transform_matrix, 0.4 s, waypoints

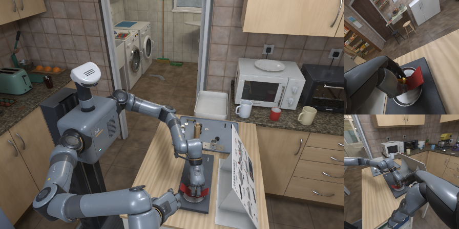R 544 -320 299, -49 42 -76, 66 75 0, 96, tips 17 -13 122, 29 106 123, 6 107 125, -18 107 121. L 615 -52 56, 0 1 -100, -46 89 0, 17, tips 17 -31 123, 25 -65 124, 6 -65 124, -13 -40 66. Base. Camera 755 -775 1005, -27 78 -56, 95 32 0
right matrix: -0.570 0.663 -0.485 0.544 0.509 0.749 0.424 -0.320 0.645 -0.005 -0.765 0.299; gripper: 0.096; thumb: 0.017 -0.013 0.122; index: 0.029 0.106 0.123; middle: 0.006 0.107 0.125; ring: -0.018 0.107 0.121
left matrix: -0.889 -0.458 0.002 0.615 -0.458 0.889 0.006 -0.052 -0.005 0.004 -1.000 0.056; gripper: 0.017; thumb: 0.017 -0.031 0.123; index: 0.025 -0.065 0.124; middle: 0.006 -0.065 0.124; ring: -0.013 -0.040 0.066
base: 0.000 0.000 0.000

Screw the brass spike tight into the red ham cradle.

right matrix: -0.570 0.663 -0.486 0.545 0.509 0.749 0.425 -0.321 0.645 -0.005 -0.764 0.299; index: 0.029 0.106 0.124
left matrix: -0.949 0.316 0.008 0.616 0.316 0.949 0.002 -0.053 -0.007 0.004 -1.000 0.057; gripper: 0.003; thumb: 0.018 -0.033 0.122; index: 0.025 -0.064 0.124; middle: 0.006 -0.064 0.124
base: 0.000 0.000 -0.001
